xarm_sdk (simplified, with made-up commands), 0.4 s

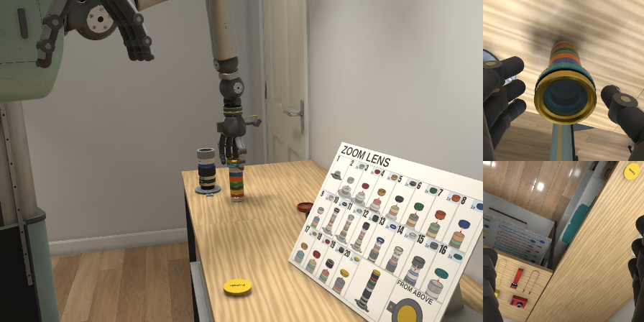R 515 45 1348, 0 0 -100, 0 100 0, 126, tips 0 -75 145, 23 74 147, 0 74 147, -23 74 147. L 29 681 979, 0 0 -100, 96 -29 0, 73, tips 0 46 145, 23 -45 147, 0 -45 147, -23 -45 146. Base. Camera 1231 -270 1363, -75 61 -24, 64 77 -5
right.set_servo_cartesian([514.7, 45.2, 1348.0, -179.9, -0.1, 180.0])
right.set_gripper_position(850)
right.move_thumb(0.0, -75.3, 145.1)
right.move_index(23.0, 73.6, 146.7)
right.move_middle(0.0, 73.6, 146.7)
right.move_ring(-23.0, 73.6, 146.7)
left.set_servo_cartesian([29.0, 680.6, 979.4, -179.8, 0.1, 73.2])
left.set_gripper_position(492)
left.move_thumb(0.0, 46.1, 144.5)
left.move_index(23.0, -44.6, 146.7)
left.move_middle(0.0, -44.6, 146.6)
left.move_ring(-23.0, -44.9, 146.1)
base.move(0.0, 0.0, 0.0)

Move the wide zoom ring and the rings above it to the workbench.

left.set_servo_cartesian([29.0, 680.5, 995.1, -179.8, 0.1, 73.2])
left.set_gripper_position(525)
left.move_thumb(0.0, 49.1, 145.5)
left.move_index(23.0, -46.6, 146.7)
left.move_middle(0.0, -46.6, 146.6)
left.move_ring(-23.0, -46.9, 147.1)
base.move(0.1, 0.0, 0.0)
